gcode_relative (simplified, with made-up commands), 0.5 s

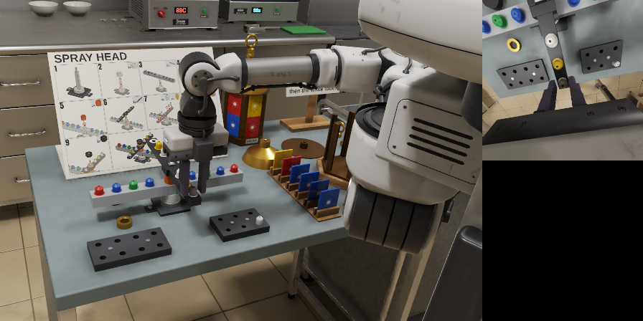R 630 -43 120, -1 1 -100, -37 -93 -1, 25. Base. Camera 76 507 590, 56 -69 -46, -75 -66 9

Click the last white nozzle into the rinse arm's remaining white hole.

G91 G1 X-27.6 Y-48.0 Z41.9
